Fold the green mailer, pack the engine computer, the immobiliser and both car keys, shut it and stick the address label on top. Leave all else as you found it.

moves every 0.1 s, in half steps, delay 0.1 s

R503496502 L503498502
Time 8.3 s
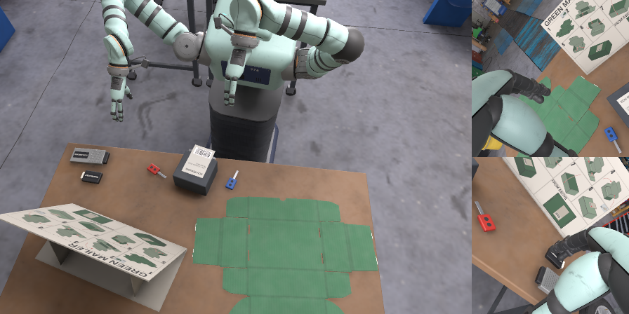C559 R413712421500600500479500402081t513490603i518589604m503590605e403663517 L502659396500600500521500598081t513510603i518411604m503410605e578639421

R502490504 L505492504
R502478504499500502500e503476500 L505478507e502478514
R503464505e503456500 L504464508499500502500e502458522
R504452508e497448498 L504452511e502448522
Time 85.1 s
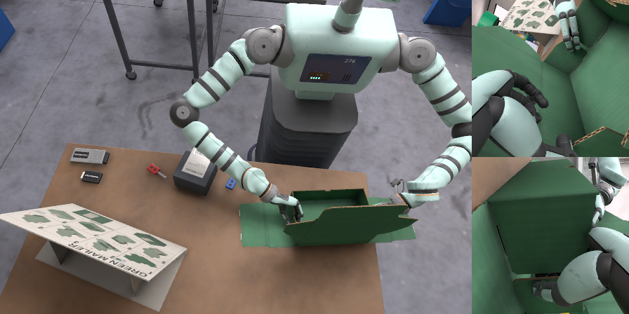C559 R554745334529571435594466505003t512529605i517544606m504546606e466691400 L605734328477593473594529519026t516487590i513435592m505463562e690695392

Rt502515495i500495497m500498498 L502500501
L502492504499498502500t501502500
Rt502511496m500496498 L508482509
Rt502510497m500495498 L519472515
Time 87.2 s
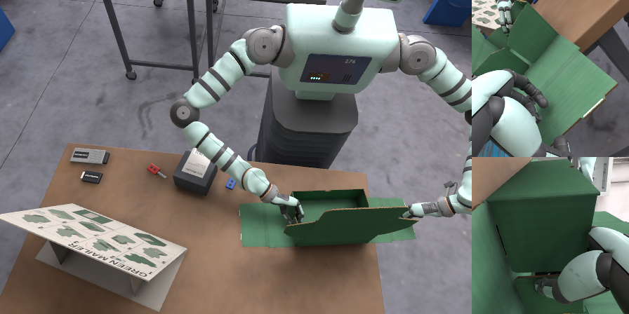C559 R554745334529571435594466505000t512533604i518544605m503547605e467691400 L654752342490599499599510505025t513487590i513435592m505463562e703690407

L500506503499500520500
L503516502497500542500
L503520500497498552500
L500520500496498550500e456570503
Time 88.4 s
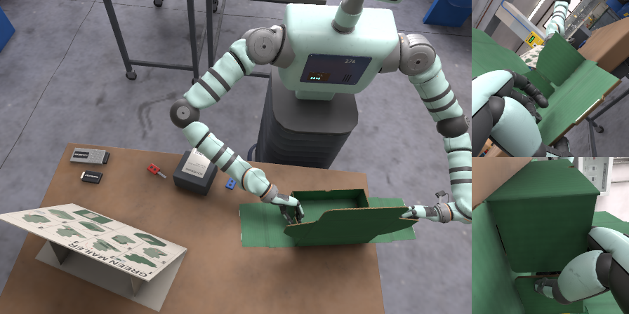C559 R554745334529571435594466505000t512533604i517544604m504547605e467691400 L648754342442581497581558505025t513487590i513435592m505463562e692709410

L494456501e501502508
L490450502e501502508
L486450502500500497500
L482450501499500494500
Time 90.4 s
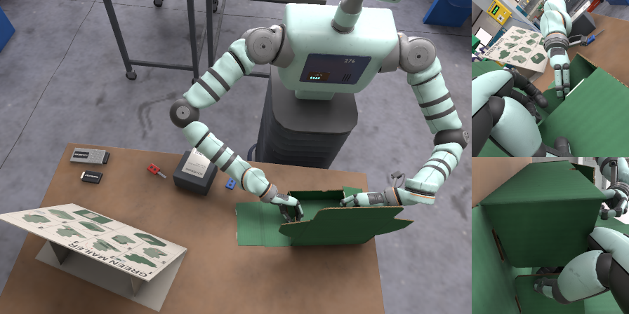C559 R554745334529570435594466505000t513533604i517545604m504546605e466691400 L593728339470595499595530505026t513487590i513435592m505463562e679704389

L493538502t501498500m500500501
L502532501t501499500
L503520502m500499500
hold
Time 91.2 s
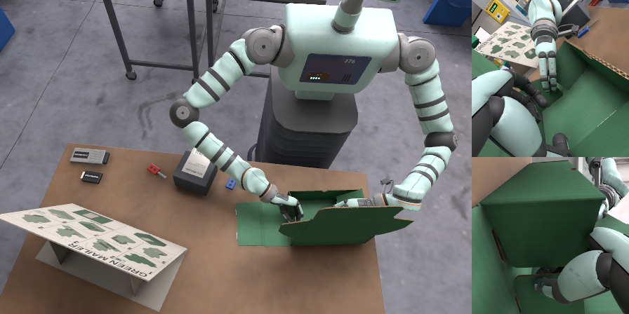C559 R554745334529570435594466505000t513533604i517545604m504546605e466691400 L591737339470595498595530505023t513484590i513435592m505463562e675709392

R489502501
R487502500497502500500 Lt501503500
R487502500 L503496500t501504500
R490502500 L497472500
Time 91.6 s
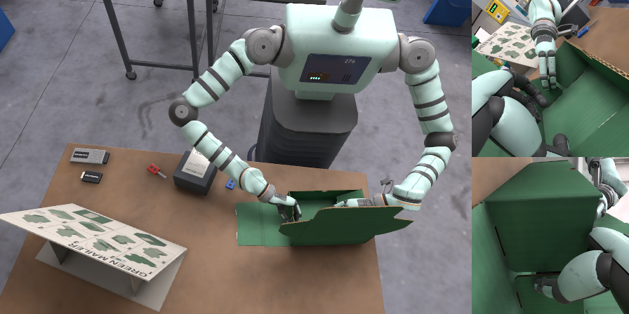C559 R552745334529570435594466505000t513533604i517544604m504547605e466691401 L591737339469595498595531505023t513485590i513435592m505463562e675709392

L497444500500502500500t500504500
L514426501t501503500
L540418501t501501500
L563418504
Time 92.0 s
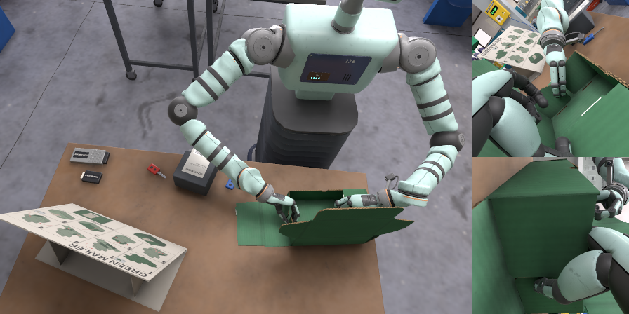C559 R551745334528570435594466504000t513533604i517544604m504547605e465691402 L592727339470595498595530504027t514489590i513435592m505463562e678704389

L579422504t501499500
R502504501 L593438505t500498500e556464527
R500508500 L606456505t499498500
R500508500 L616476506t498498500
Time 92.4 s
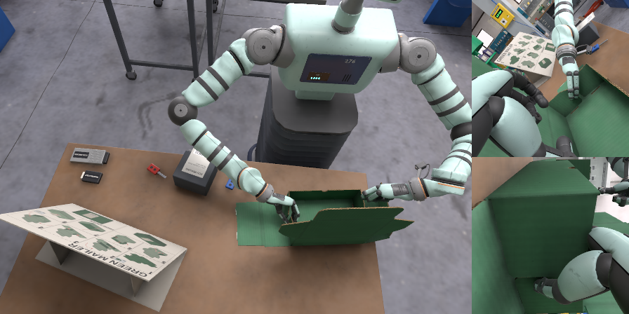C559 R551745334528570435594466504000t513533604i517544604m504547605e465691402 L608711340469595498595531505027t515488591i513435592m505463562e690694392

R500510500 L620492507
Ri500494498m500493496 L622506505
L620518504
L607542504
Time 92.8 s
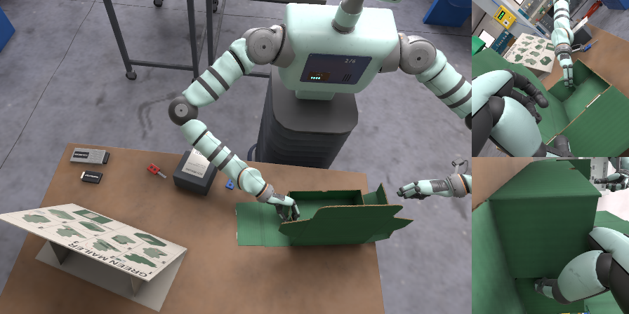C559 R551746335528571435594466504000t513533604i517544604m504547605e465691402 L634709341469595498595531504025t513487591i513435592m505463562e701689403

L587562503
L552546503
L519516502
hold
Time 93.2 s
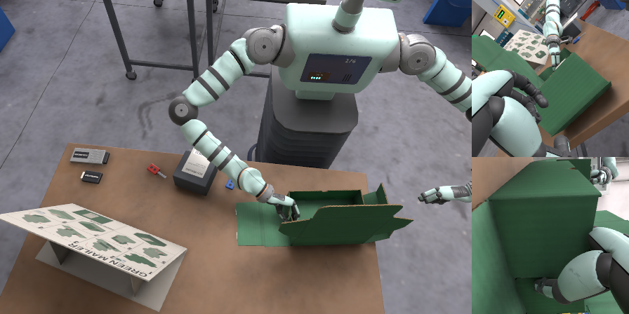C559 R551746334528571435594466504000t513533604i518544604m504547604e465691402 L652719341469595499595531504025t513487591i513435592m505463562e704690410

hold
hold
Lt500501503i500497504m500500503
Lt501507509i500490510m499498516
Lt501515513i502482513m498482535
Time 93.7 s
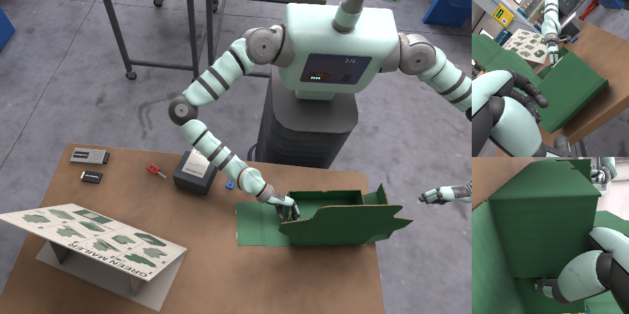C559 R551746334528571435594466504000t513533604i518544604m504547604e465691402 L653719342469595499595531504025t513487591i513434592m505463563e705690410

Lt501521510i504481508m499460539
Lt500517504i505490503m499450526
Lt499510500i503495500m500466509
Lm500480500
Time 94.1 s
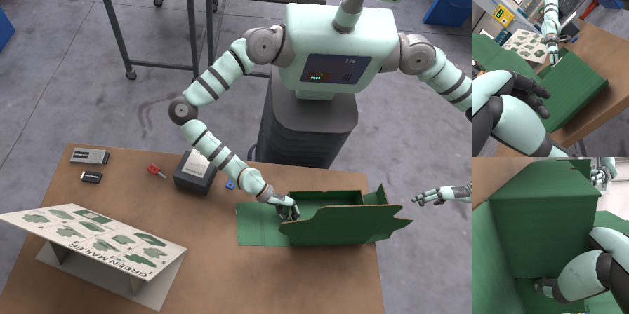C559 R551746334528571435594466504000t513533604i518544604m504547604e465691402 L653719342469595499595531504072t514507604i516413605m503430605e705690410

hold
Li500499500
L496504499t499498500i500504501m500503500
L476540498500500497500t499493501i500510501m500510500
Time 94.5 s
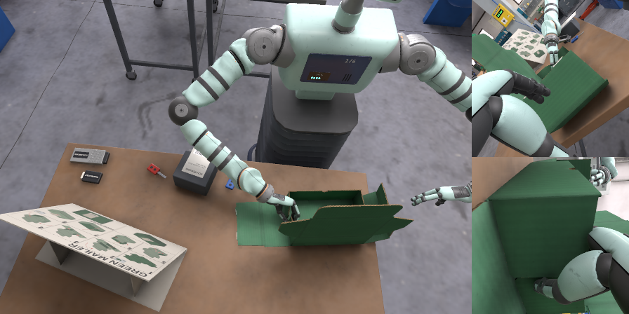C559 R551746334528571435594466504000t513533604i518544604m504547604e465691402 L653719342469595499595531504081t513510603i518411604m503411605e705690410

L450576498501502493500t499492501i500512501m500512500
L429546499t500492500m500505500
L417492498t500494500i500501499m500504500
L417470498t500499500m500501500
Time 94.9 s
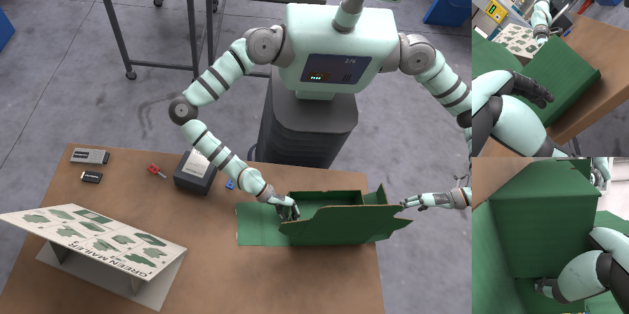C559 R551746334528571435594466504000t513533604i518544604m504547604e465691402 L644730341472596500596528503067t513502604i517424606m503421605e700697408

L420470497t500490501i500505500m500506500
L422480499t500498500i500501500m500501500
R500506500 L422490499
R500504500 L424504498
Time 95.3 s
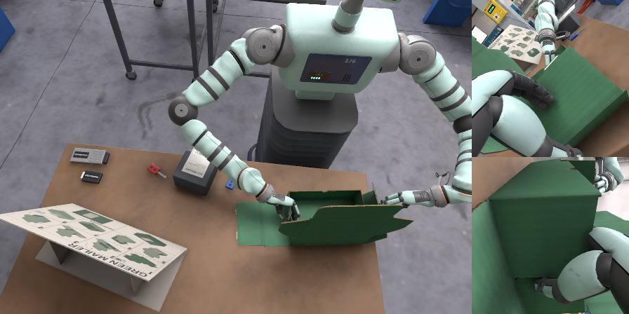C559 R551746334528571435594466504000t513533604i518544604m504547604e465691402 L626725340473596499596527504057t513495605i517426606m504425605e695698401

R500502500 L427516498499500504500i500497500
R500500500 L447520499498500506500
R500500500 L469520501499498504500
R500500500498502499500 L483512502i501500500
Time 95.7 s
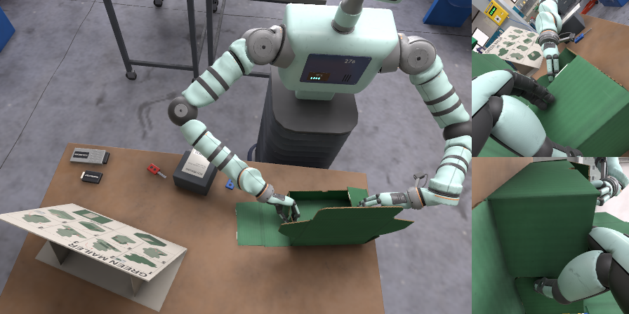C559 R551745334528571435594466504000t513533604i518544604m504547604e465691402 L611728340471596499596529503062t513498604i517423605m504424605e688702397

L494504501499500502500i500501500
L499498502
hold
hold
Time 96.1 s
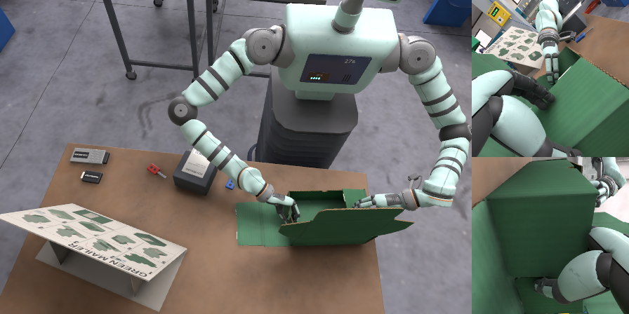C559 R551745334528570435594466504000t513533604i518544604m504547604e465691402 L609730340469595499595531504061t513498604i518424605m504424605e687704397

hold
R500500500 L499500502
Rt504508497i499493497m500494497 L494508501500500503500
L490516500
L492526501500500503500m500500501
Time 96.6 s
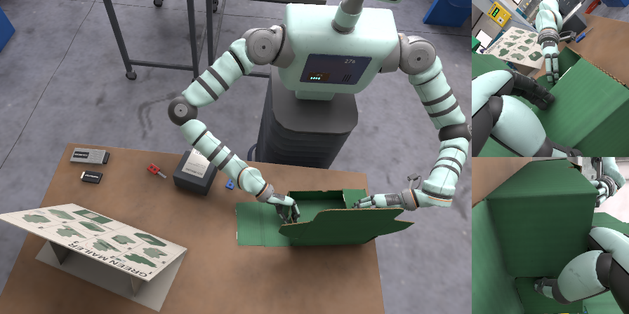C559 R551745334528570435594466504000t513533604i517543604m504547604e465691402 L608730340468595499595532504061t513498604i518424605m504424605e686705397

L492532501499500504500
R500502500 L494532501499500502500
R500504500 L499530502500500497500
R500506500 L502528501501500493500
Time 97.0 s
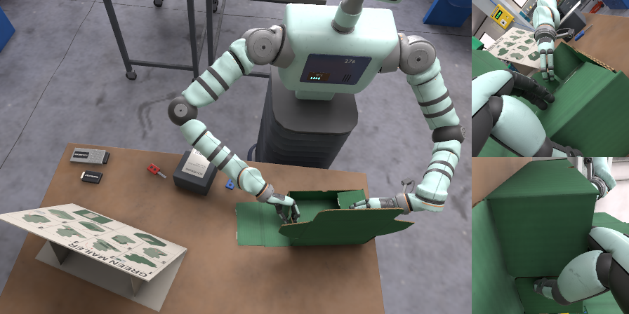C559 R551745334528570435594466504000t513533604i517543604m503547604e465691402 L607737339466594499594534504062t513498604i518424605m504423606e683709398

R500508500 L502528501500500490500m500501500
R500508500 L504526501500500490500
L507524501500500490500m500501499
L511524499500500484500
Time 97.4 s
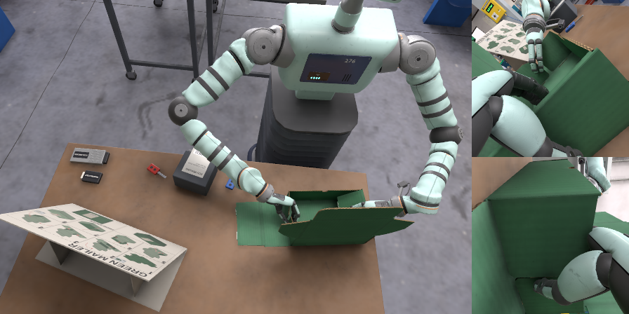C559 R551745334528570435594466504000t513533604i517543604m503547604e465691402 L607743340471596499596529504062t513498604i517423605m503423606e682710398

L512522497501500480500
R500508500497500500500 L508512496501500486500i501501500
L503502500
L502500501
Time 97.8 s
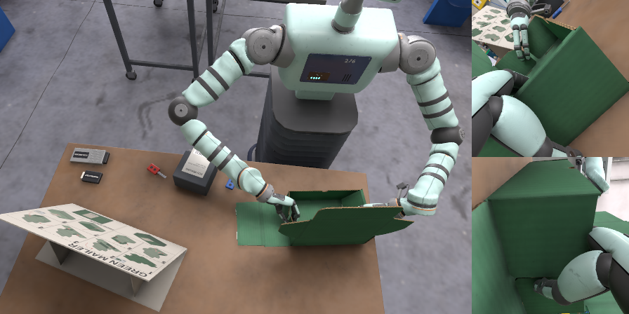C559 R551745334528571435594466504000t513533604i517543604m503547604e465691402 L610748339482598500598518504062t513498604i518423605m504423605e682709397

Li500501500
hold
L499498502500500497500t500496500
L497500500501500486500t500494500
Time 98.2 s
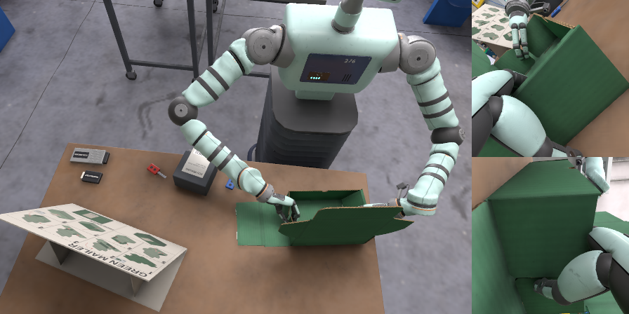C559 R551745334528571435594466504000t513533604i517543604m503547604e465691402 L610748339482598499598518504062t513498604i518423605m504423605e682709397

L494500501501500473500t500494500
L493494499501500467500t500495500
L493488499502500466500t500495500
L494488501501500470500t500495500
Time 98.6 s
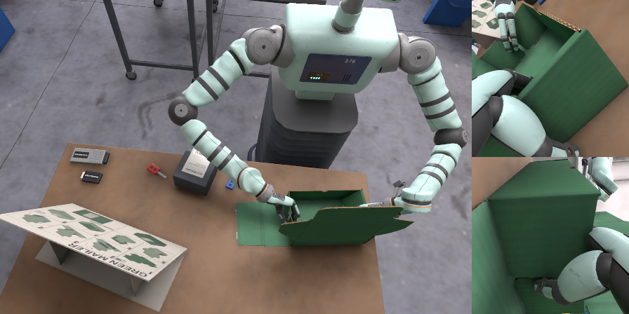C559 R551745334528571435594466504000t513533604i517543604m503547604e465691402 L610748339499600500600501504056t513492604i518423605m504423605e681704392

L494490501500500474500t500495500
L497494500499500482500t500501500
L497496500500500490500t500495499i499506500m500503500
L499498502501500496500
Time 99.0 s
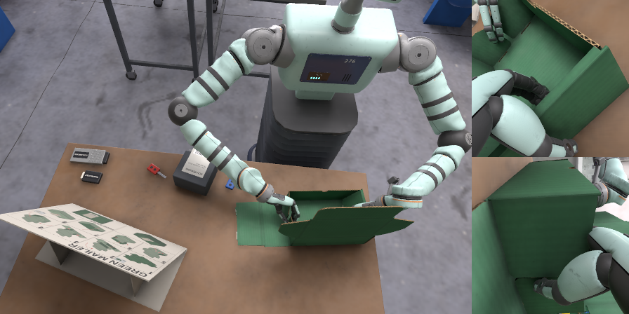C559 R551745334528571435594466504000t513533604i517543604m503547604e465691402 L609746339518598500598482504052t513487604i518423605m504423605e678699385

L500498500m500504500
Lt500496500i500506500m500504500
Lt500496500i500506500m500504500
L502498501m500504500
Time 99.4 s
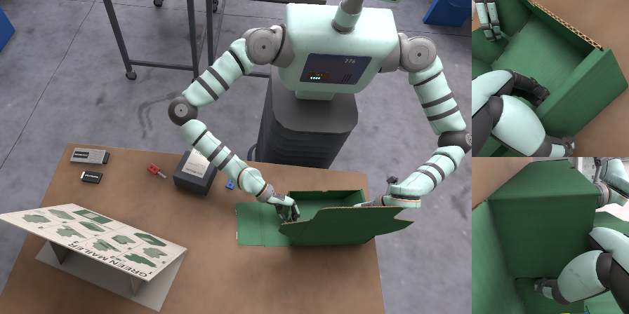C559 R551745334528571435594466504000t513533604i517543604m503547604e465691402 L609746339520598501598480504045t513484603i517427605m504426605e678699385

Rt503509497 L504498501t500497500i500505500
L506498499500500503500t500497500i500505500m500503500e501508506
L507498501501500506500t500497500i500505500m500504500
L509498502499500507500t500497500m500503500
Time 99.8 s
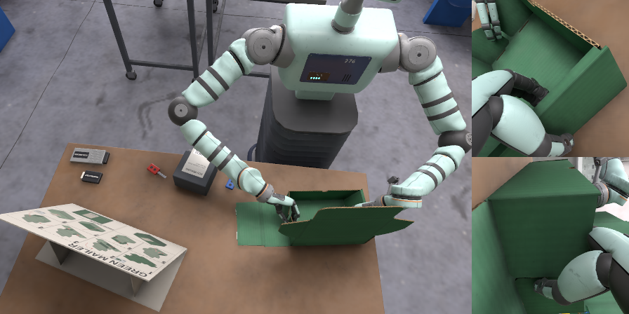C559 R551745334528571435594466504000t512533604i517543604m503547604e465691402 L610746339519598501598481504039t513481604i518430605m504429605e678699385

L509498502498500509500t500497500i500505500
L510498500498500512500t500497500m500503500
L510498500500500513500i500505500
L507498501501500508500t500498500m500503500
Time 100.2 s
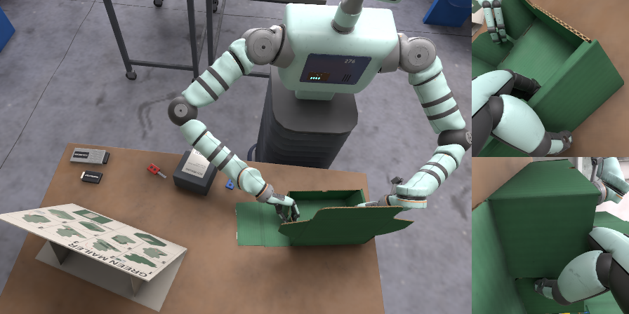C559 R551745334528571435594466504000t512533604i517543604m503547604e465691402 L611746339512599500599488504034t513478604i518432605m504431605e681701388

Lt500498500i500505500m500503500
hold
R500498500500500500500 L500498500t500498499i500506499m500504499
hold
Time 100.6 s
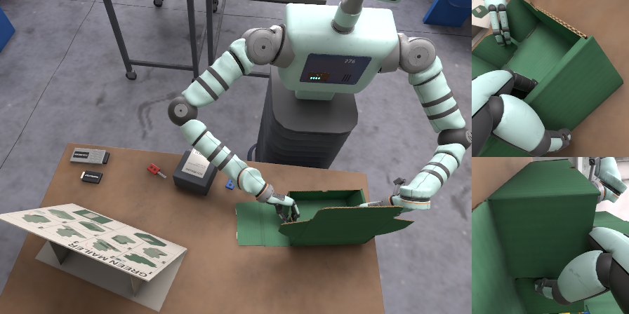C559 R551745334528571435594466504000t512533604i517543604m503547604e465691402 L611746339508600500600492504030t513475604i518433606m504432606e681702389

Lt500498499i500505499
Lt500497500i500504500m500502500
Lt500496500i500504500m500502500
Lt500495499i500505499m500502500
